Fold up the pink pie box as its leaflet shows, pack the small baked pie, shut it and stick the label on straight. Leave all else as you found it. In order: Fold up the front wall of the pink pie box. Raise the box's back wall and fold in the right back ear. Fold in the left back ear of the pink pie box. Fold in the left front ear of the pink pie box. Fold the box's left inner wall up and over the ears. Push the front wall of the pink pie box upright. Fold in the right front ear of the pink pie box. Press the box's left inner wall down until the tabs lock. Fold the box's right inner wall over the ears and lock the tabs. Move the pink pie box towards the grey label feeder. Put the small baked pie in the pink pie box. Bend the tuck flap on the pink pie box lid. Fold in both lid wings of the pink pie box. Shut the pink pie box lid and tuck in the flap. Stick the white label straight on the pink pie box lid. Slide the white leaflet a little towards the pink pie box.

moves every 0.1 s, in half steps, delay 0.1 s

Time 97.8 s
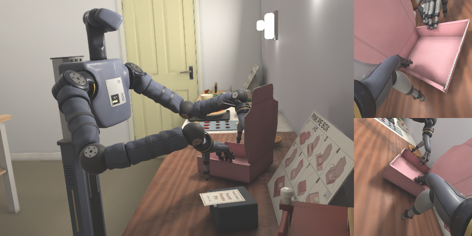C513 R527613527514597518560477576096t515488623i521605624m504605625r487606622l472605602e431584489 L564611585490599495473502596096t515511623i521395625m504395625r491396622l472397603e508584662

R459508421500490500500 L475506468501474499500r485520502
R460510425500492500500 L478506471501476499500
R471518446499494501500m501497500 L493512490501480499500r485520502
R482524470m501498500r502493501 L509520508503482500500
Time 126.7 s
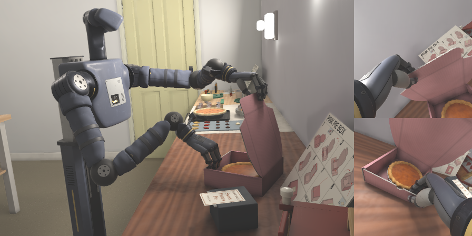C513 R527615543523597509582486444003t515538625i521556626m504556626r487556622l472558609e431606518 L570555543536585461430552548001t515462625i521445626m504446626r488442621l472443610e524546652

R497500503501498501500t501509497i500496498m500499499r501495500l500495500 L496502502486500479500t502479491i499510496m500505497r500508500l500502499
R494500503t502521493i499493496m500498498r500497500 L496502504485498475500t504471486i499513494m500507496r501506499l501503499
R487500505500498500500t504530487i499489494m500495497r500496498 L492504506481498474500r501505498l502504499
R482500508501496499500i499488494m500494497r501494497l501497499 L492502506479496472500t503473487r501506497l502504499e485552513
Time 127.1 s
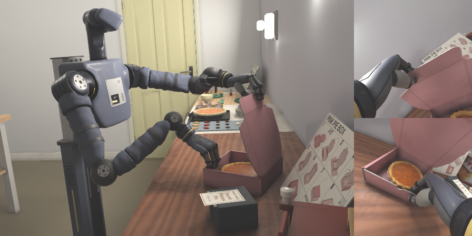C513 R527615543522597510582487445000t515539624i521553625m504553625r487552623l472553610e430606518 L569555544549574453439567542000t515460624i521447625m504447625r487447623l472445610e523554656

R476500511501496499500i499486494l502497499 L492502506481494471500l503505498e483552509
R472500512500496500500m501493497 L493506507481494471500m501506497
R469500512500496500500 L496510507479494472500
R469500512500496500500 L497514509482492472500
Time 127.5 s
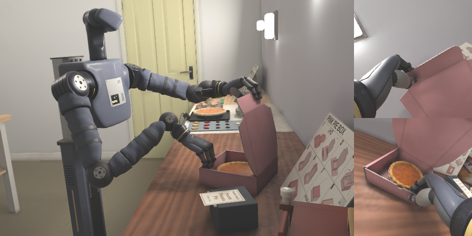C513 R522615545522597511584486448000t515541624i522553625m504553625r487552622l473552610e427607517 L568555545563555445454584531000t515460624i521447625m504447625r487447622l472444610e519565658

R469500512500496500500 L499520507482492472500
R472502512500496500500 L502524507481492471500e468558490
R476502511 L505530507481492471500
R481502509501498501500 L506536505482492472500t502475488
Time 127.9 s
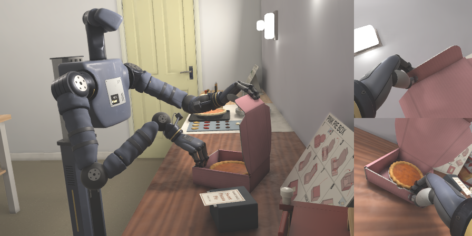C513 R515615548523597511586486451000t516541624i522553625m504553625r487552622l473552609e422609516 L566556546575532442473595517000t515459624i521446625m504447625r487447623l472444610e513578658

R486502506 L507540504482494475500
R492502500 L509540503483496474500
R496502499 L508540500483498474500
L510536498484500477500t502476489r502508496l501502499
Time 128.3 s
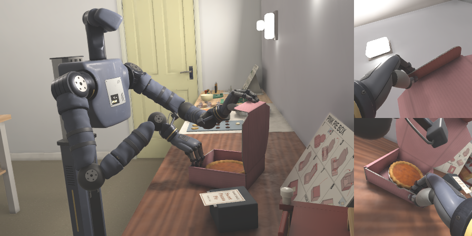C513 R512615550522597512587486453000t516541624i522553625m504553625r487552622l473552609e420609516 L567560547581507442495600504000t515459623i521446625m504446625r487447622l473446609e508585655

L507528498490500485500
hold
Lr501507497l500499500
hold
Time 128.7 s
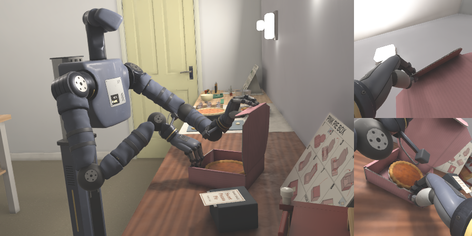C513 R512615550522597512587486453000t516540624i522553625m504553625r487552622l473552609e419609516 L567563546580491441508600497000t515459624i521447625m504446625r488447622l473448608e508586650

Rt501520491i498489495m500496497r501495498l500498499 L506510503502500507500t501481492i499510496m500505498r500505498
Rt500507498i499496499m500498499r500498499l500499500 L500502506508500518500t500493498i500503499m500502499r500502499l500501500
R501498499t500499500i500501500m500501500r500501500l500501500 L492492509515500531500t500501500i500499500m500499500r500499500l501500500
Rt500498500i501502500m500502500r500502500l500502500 L485486513518502533500t500502500i500498500m500498500r500498500l500498500e497502538
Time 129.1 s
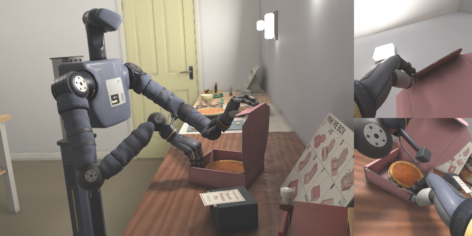C513 R512615550522597512587486453000t515540624i522553625m504553625r487552622l473552609e419609516 L566563547581496441503600499000t515460624i521446625m504446625r487446622l473447609e507586652

R501498499t500497500i501503500m500503500r500503500l500504500 L482484513518502533500t500503500i500497500m500497500r500497500l500496500e504494534
R501498499500500500500t500497500i500504500m500504500r500504500l500505500 L482484511520502535500t500504500i500497500m500496500r500497500e510484528
R501496499t500489500i499512500m500512500r500513500l500511500 L481484509520502535500t500512500i500488500m500487500r501490499l499487500e518474522
Rt500488500i499512500m500513500r501511499l498514500 L478482512518500533500t500512500i500485499m501486499r500483500l499488501e523464519
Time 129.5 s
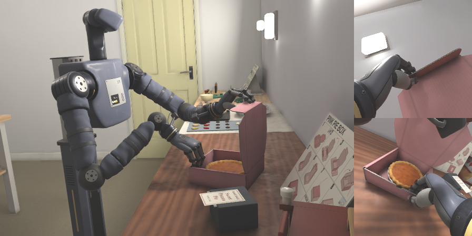C513 R512615550522597512587486452005t515536624i523557626m504556625r487555622l473556610e420609516 L562560549577525441479597513006t515463624i521442625m504441626r487442623l473444609e508585660

R500498500i499509500r500508499l499511500 L475482515518500533500i500490500m500492500r500490499l500489500e526458516
Rr500506500l500507500 L467478518518500533500i500497500m500499500l500493500e527452512
R499494501r500504500 L458476524520500532500i500501500l500496500
R501478501500502500500 L455476534520500532500t500501500r500501500
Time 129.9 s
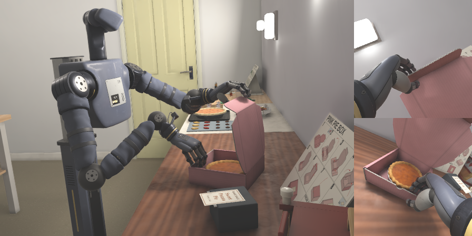C513 R512614550522597512587486452029t515525624i521569626m504569625r488568622l472571610e420609516 L556557553568550447456586525030t515475624i521429625m504430625r487429621l473430609e513576663

R503456497500506500500 L463476545518500533500
R499432477e535484486 L498482564520502532500e516444545
R495420452503502497500e528476466 L535492577518502530500e505442568
R504426428510502493500e508476459 L557498580515500531500e500448571
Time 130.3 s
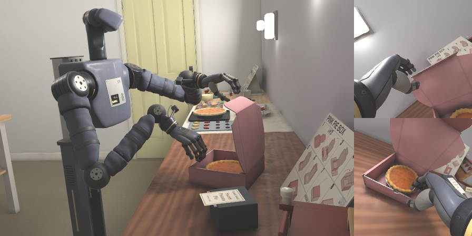C513 R512605548522597512585486450030t515524624i521569626m504569625r488570622l472572610e425607516 L550553563553572455438569537030t515475624i521430625m504431625r487430621l473428609e517566669

R517440412517504488500 L562504574511500532500
R526450404521506486500 L561514554501502534500
R529456401522506485500 L556524533490502534500
R532458401523508484500 L552532518486500533500
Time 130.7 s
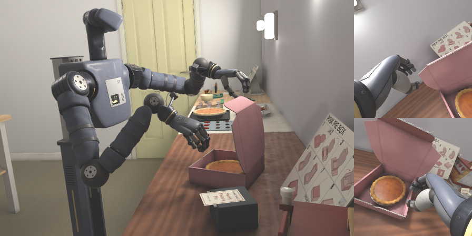C513 R515591530530593521583486446030t515524624i521569626m504569625r488570622l472572610e425603507 L562554579534585461424549542030t515475624i521430625m504431625r487430621l473428609e516557682

R532458401523508484500 L548534510483500533500
R530458403522506482500 L545536504481502532500
R533458408521506484500 L545536504481502532500
R553458429517506488500 L546536507481500532500
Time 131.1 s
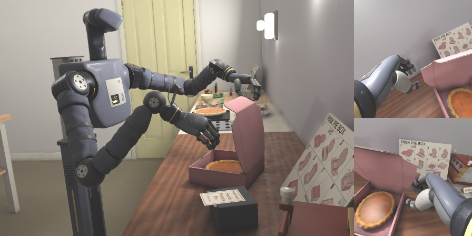C513 R523581509542583535579486440030t515524624i521569626m504569625r488570622l472572610e424599501 L572562581511586450414533538030t515475624i521430625m504431625r487430621l473428609e515559684

R565462454511504491500 L543538501483500530500
R546476480505502494500 L529544481484500526500
L511544461488500519500
R500500500 L499526469493500510500
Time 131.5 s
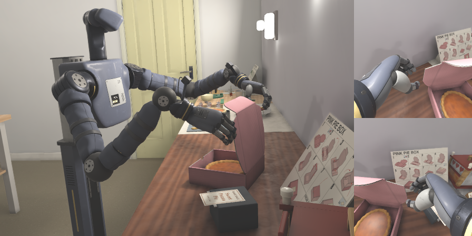C513 R534573498549577542576487436030t515524624i521569626m504569625r488570622l472572610e432594499 L580570580492579439408518535030t515475624i521430625m504431625r487430621l473428609e516563680

L497508489
hold
hold
hold
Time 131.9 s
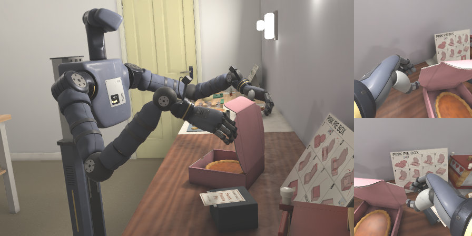C513 R534573498549576542576486436030t515524624i521569626m504569625r488570622l472572610e432594500 L580574576488576436407514534030t515475624i521430625m504431625r487430621l473428609e516565676

hold
hold
R499500501
hold
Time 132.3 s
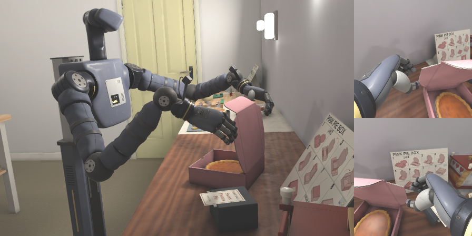C513 R534573498549576542576486436030t515524624i521569626m504569625r488570622l472572610e432594500 L580574576489576436407514534030t515475624i521430625m504431625r487430621l473428609e516565676

hold
hold
R516508512500500503500t500505500i500495500m500496500r500496500l500496500 L496508480503500503500t500497500i500503500m500504500r500504500l500504500
R532516524502500507500t500506500i500494500m500495500r500495500l500495500 L494516459504500504500t500496500m500505500r500505500l500505500
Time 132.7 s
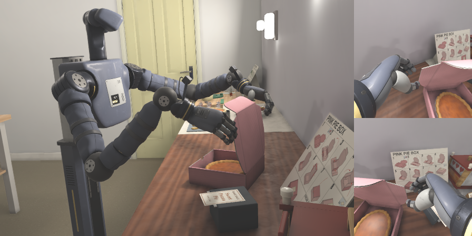C513 R534573498549577542576486436029t515525624i521569626m504569625r488570622l472572610e432594500 L580574576488577437407514534030t515475624i521430625m504431625r487431621l473428609e516565676

R539520528502500507500i500494500m500495500r500495500l500494500 L495520452504500504500t500496500i500504500m500505500r500505500l500505500e511496461
R538518527500502506500t500504500i500494500m500495500r500495500l500494500 L496518458504498504500t500496500i500503500m500505500r500505500l500505500
R521510519500506503500t500504500i500494500m500495500r500495500l500494500 L493510475503494503500t500496500i500503500m500505500r500505500l500505500
R502502510503510500500t500504500i500494500m500495500r500495500l500494499 L493502493499490501500i500504500m500505500r500505500l500505500
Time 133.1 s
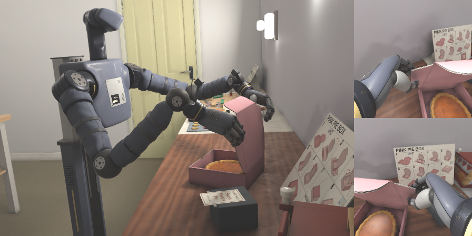C513 R542578504546579542576491435015t516531624i521561626m504562625r488563622l472564610e438593503 L578578566486578439406510534019t515470624i521435625m504438625r487437621l473435609e518564669

R493500505503512497500t499504500i500494500m500495500r500495500l500494499 L493500502497488500500t500497500m500505500r500505500l500505500
R494500503501512499500t499504500i500493500m500495500r500495500l500494500 L493500502497488500500t500496500i500504500m500505500r500505500l500505500
R497500503501512499500t500505500i500494499m500495500r500495500 L496500502499488501500i500504500m500506500r500505500l500505500
R496502504501514499500t500505500m500495500r500495500l500496500 L494502503499486501500t500496500i500504500m500506499r500505500l500505500
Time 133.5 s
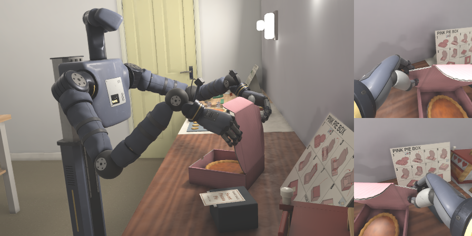C513 R542578505550577539570491429004t515536625i521553626m504556625r488557622l472556609e439595506 L577578566491577437404510525009t515466624i521439625m504444626r487444622l473442609e517566669

R493502507504522498500t501503499i499497499m500499499r500492500l500494500 L490502502496478502500t500496500i500504500m500500499r500505500l500505500
R492502512506532497500t501511496i499494498m500498498 L486502501496468502500t500501500i500504500r500503500
R495504514504536496500t502519492i499490496m500496497r500496498 L486502498494464503500i500504501r500501500
R496504516504538496500t503521492i499490496m500495498r501494497 L484504496493462502500i500504500
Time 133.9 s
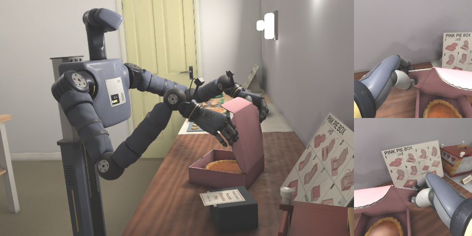C513 R540578506558575530554491416000t514537625i521549625m504555625r487554624l472550609e439598510 L576578567503576435401509506006t515466625i521444625m504444625r487446623l473447609e516569669

R496504519506538497500m500494498r502492497l500499500e511510529 L481504494493462502500t501498500r501503499l500501500
R495504520507536495500r502492496e509502511 L480504492493464502500t501490497i499503498m500502499r501505498
R497504521505536494500t505519493m501493497r502491496e510500510 L477504490492466503500t502483494i499506497m501505498e495520468
R498504526505536494500e514494505 L474504487490464502500t503479492i499507496m501507497r502508497e494518462
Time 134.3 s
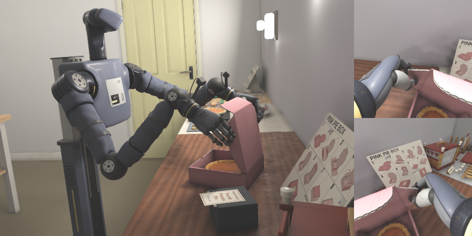C513 R539578508567573514528493404000t513538624i521549625m503556626r487556624l472549609e440600516 L574578567522572435403508477003t514464624i521449624m504443626r486442624l473448609e514574665

R498504534505536491500e517488502 L470506483489464500500t503482493r502509496
R500504541505534488500i499488495e520494516 L462506476487466499500t503484494r502510496
R505504551505532486500e527502541 L456504468484468499500i499508497m500508497r502509496
R506506555504530481500m500496498r500499500e522508553 L453506465481472494500t501486495i499510496r502506498
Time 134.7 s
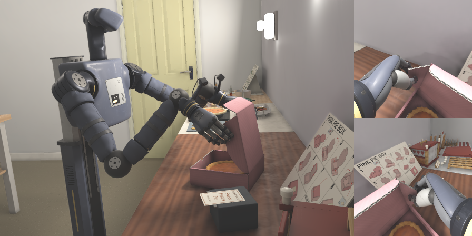C513 R538579513574567497501494400000t516540624i521554627m504553625r488548621l472549609e443599517 L569579565540568438413506451000t516460623i521447624m504444625r487445622l473448609e512579657

R490516548496518475500t501516493m500499499e484524535 L453516483480482484500i499512495m500505498r501501500
R470526538489504468500 L452528505476496475500t499487495i500511496m500501500r500500501
R460534534486496465500t499516494r500499500 L451536515476504470500
R463538531486496465500 L454540514476504470500t498487495r500501499
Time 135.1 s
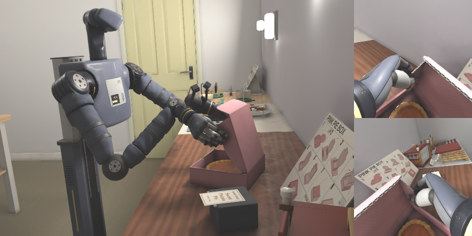C513 R534582521585550484487491401000t517540624i521555627m504552624r488548621l472549609e439604524 L560582565556550434421509440000t517459623i520444626m504447624r488449621l473448609e507587655

R467544530485496464500 L458546513476506470500e458538548
R470548527483494465500e422526499 L461550510478506468500e459532544
R474552525483494465500e431518498 L464552510478506468500t496488494i500513495m500501499
R477550522486494468500t498515493i499482493m500499500 L468552508481506471500
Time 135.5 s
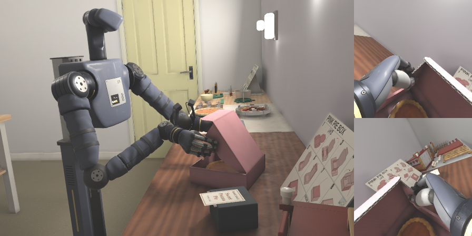C513 R527590525595524480484483403000t517540624i521555627m504553624r488547621l472549609e422611523 L553590569565523427424518438000t517459623i520443626m504447625r488450620l473448609e497596666

R483534512491494481500 L480536506488506483500
R493514499 L496516504e482510513
L500506500e489506506
R501500501m500497498r500499500 Lt496488495i499514494m500501500
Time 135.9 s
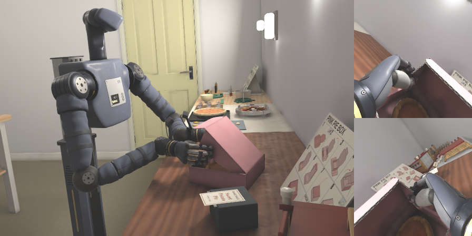C513 R523595526598510481483480403000t517539624i524553627m504552624r488547621l472549609e413612522 L550595572565510425425520438000t516459623i521445625m504447624r488450620l473448609e491600670

hold
L498506496
L498506496t497490497i500510497
Lt499497499i500503499m501500500
Lt500501500i500499500m500499500r500499500l500499500
Lt500502500i500498500m500498500r500498500l500497500
Rt496517493i495483493m500499500r500499500 Lt500503500i500497500m499497500r500496500l500496500
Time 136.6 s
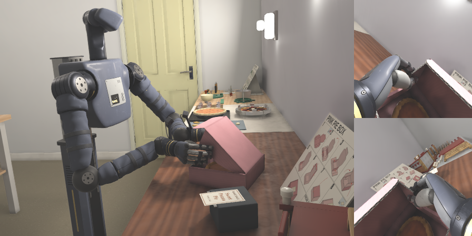C513 R523595526598511481483480403000t517538624i524553626m504551623r488546621l472549609e413612522 L550595572565510424424520438001t516461623i520444625m504446624r488450620l473448609e491600671

Lt500504500i500497500m500496500r500495500l500495500
Ri498482492 Lt499513500i500488499m500487500r500483501l499484500
Lt499521501i500479499m500483500r500480501l499481501
Rt500518493i500484493r500498499 Lt499526501i500473499m500474501r500478501l499476501
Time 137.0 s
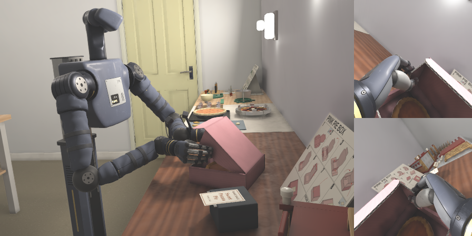C513 R523594526598510481484480403000t515538624i519552626m504551624r488546621l472549609e413612522 L550595572564510424424521438013t516467623i521437625m504439624r488441621l473439610e491600671

Lt500525500i500477500m500480501r500477501l500477498
Lt500517500m500483500
Lr500488499l501492498
Lm500495500
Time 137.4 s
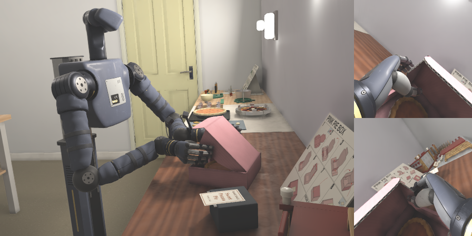C513 R523595527598511482484480403000t517537624i523551626m504550623r488545620l472549609e413612522 L550595572564511424424521438072t515497624i521408625m504412625r488412622l472410609e491600670

Ll500498499
Ll500498499
hold
Ll500500501
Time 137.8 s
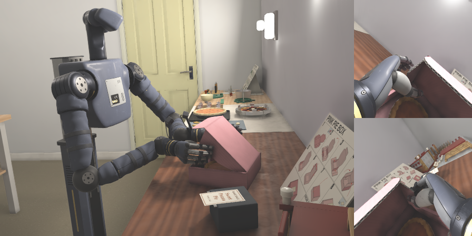C513 R523595527598511482484480403000t517537624i523551626m504550623r488545620l472549609e413612522 L550595572564511424424521438078t515500625i521406625m504407625r488407621l472406607e491600670

hold
Rt496519493 L500500500501502501500l500499500
L497506506512506508500l500499499
L495510512522510518500
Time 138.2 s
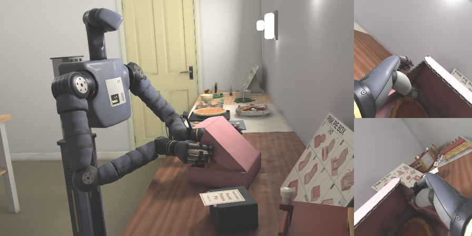C513 R523595527598511482484480403000t517537624i523551626m504550623r488545620l472549609e413612522 L550595572564511424423521439078t515500625i521406625m504407625r488407621l473407608e491600671

L498510517528512523500
L501506520528514523500l500501501
L509502525528516520500
L518500533529518516500l500501501e533446550
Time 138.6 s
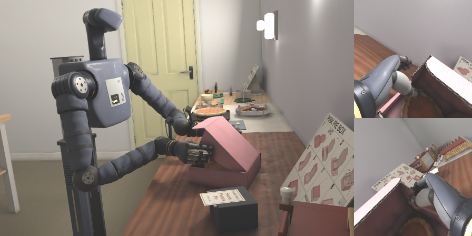C513 R523595526598511482484480403000t517537624i523551626m504550623r488545620l472549609e413612522 L549598575554535423416519450078t515500625i521406625m504407625r488407621l472405607e494595678

L524494539529520513500l500499500e535434557
L525486537529522513500
L518474528527524512500
L510464515526526510500
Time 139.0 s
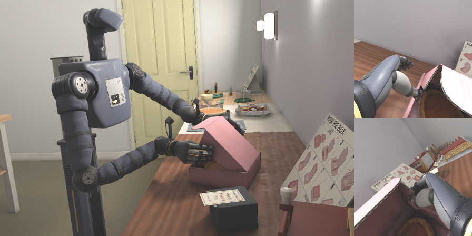C513 R523595526598511482484480403000t517537624i523551626m504550623r488545620l472549609e413613521 L553598583537556426407518467078t515500625i521406625m504407625r488407621l473406607e501582689

L503456503524528509500
L497450494524528509500
L495448490524528509500
L495448490524528509500
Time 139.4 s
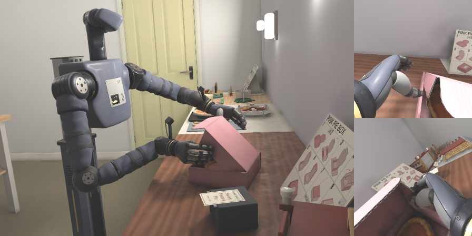C513 R523595526598511482484480403000t517537624i523551626m504550623r488545620l472549609e413613521 L553589585519571432402516490078t515500625i521406625m504407625r488406621l472405607e507568694

L495450490524528509500e528440490
L494450489524530509500e528440485
L494448489523530508500e525446482
L491450486523528508500
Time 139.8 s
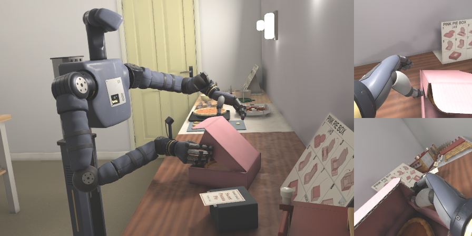C513 R523595526598511482484480403000t517537624i523551626m504550623r488545620l472549609e413612522 L552578583500583445401509514078t515500625i521406625m504407625r488406621l472405607e513555692

L485458472524528509500
L479468456524530509500
L468484432523528510500
L459500412524526512500
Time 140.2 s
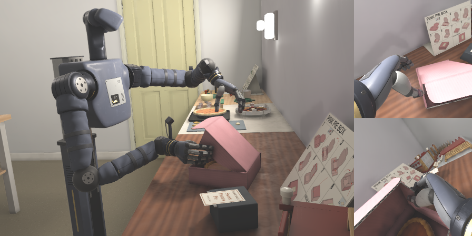C513 R523595526598511482484480403000t517537624i523551626m504550623r488545620l472549609e413612522 L548569578484591462407499536078t515500625i521406625m504407625r488406621l472405607e519546682

L453506404524528512500
L452506401522528512500e517474382
L452506401522526512500
L454510405523526510500
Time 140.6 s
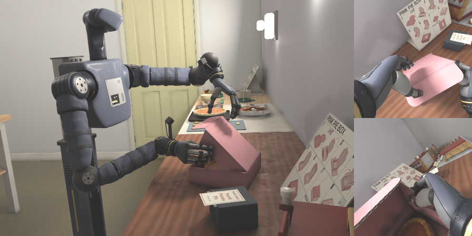C513 R523595526598511482484480403000t517537624i523551626m504550623r488545620l472549609e413613522 L537570559470594484417482553078t515500625i521406625m504407625r488406621l472405607e524542658

L459526418520522511500
L468540435514518508500
L482532464507510504500
hold
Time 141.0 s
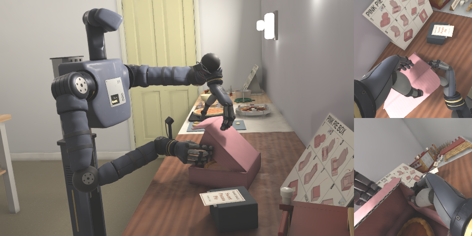C513 R523595526598511482484480403000t517537624i523551626m504550623r488545620l472549609e413613522 L528575541461592504429467562078t515500625i521406625m504407625r488406621l472405607e522540634

Rt496517493i497484492 L501500501
hold
Rt498521492i498481492m500498499 L500500500499498499500t500496500i500506501m500504500r500505500l500501501
Rt501529487i501477489m500496498r501498499 L499508501495494493500t500489500i500514501m500512500r500513500l500509502
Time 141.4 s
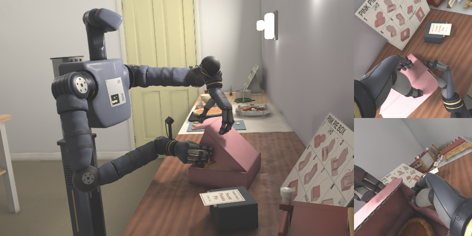C513 R523595527598511482484480403000t515538624i518551625m504551623r487545620l472549609e413613522 L527576540461592505430467563078t515500625i521406625m504407625r488406621l472405607e522540632

Rt501530486i500476488 L497518506492490488500t500489500m500512500r500513500l500511502
Rt500531485i498475487m501495497 L495520509491486486500t500489500i500510500m500511500r500505500l500511501
Rm501496498 L495522509490486485500t500501500i500504500m500505500r500504500
L500520506487490482500t500498500i500501499m500500499r500505500l500504499
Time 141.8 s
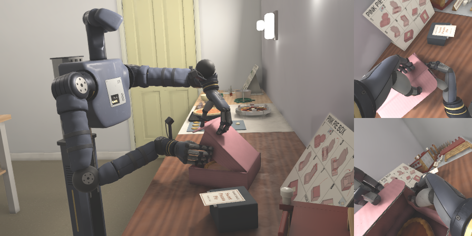C513 R523595526598511482484480403000t515538624i521551626m504549623r488544620l472549609e413613521 L527579541468595498423475559055t515491625i521421626m504420626r488419621l473418610e523542636

L502518504486494479500t500495500i500501500
L502516504488494481500i500501500m500499500e504504525
L502514504488494481500t499495500i500501500e502506521
L503514503489496482500
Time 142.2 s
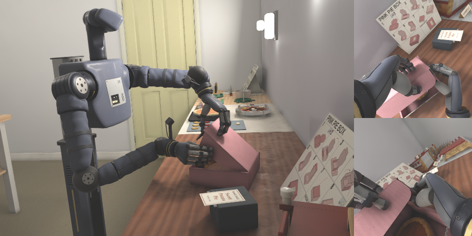C513 R523596526598511482484480403000t515538624i521551626m505549623r488544620l472549609e413613522 L527582541482597487418492556052t516489624i521423626m504420625r488424621l473422609e523544642

L504516501490496485500
L507516501490496485500
L507514501492496485500t499497500
L506510500495498490500t499495500
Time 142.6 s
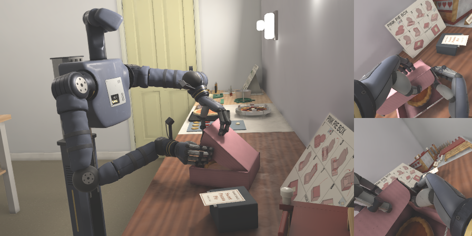C513 R524595526598511482484480403000t515538624i521551626m505549623r488544620l472549609e413612522 L529583541494598479416506554051t517488624i521423625m504420625r488424621l473422609e524547645

Lt499494500i500501500m500501500
L504508501t499488499i500506499m500506499r500502500l499502500
Lt499487499i500507499r500505500l499505500
Lt499487498i500507499m500506499r500506500l500506500
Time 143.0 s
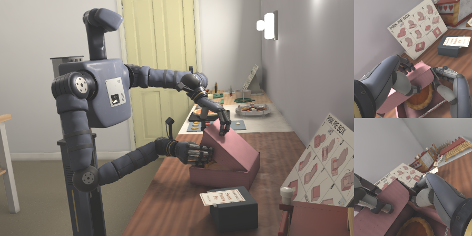C513 R524595526598511482484480403000t515538624i521551626m505549623r488544620l472549609e413612522 L529583541498597477416511553047t517486624i521425625m504422625r488424621l473422609e523547645

Lt498501501i500494501m500498501r500496500l500496500
Lm500496501
Rt500523491i499482492m500497499r500499500 Lt498504501i501492501
Rt500507498i500495498m500499500r500499500 Li500498500
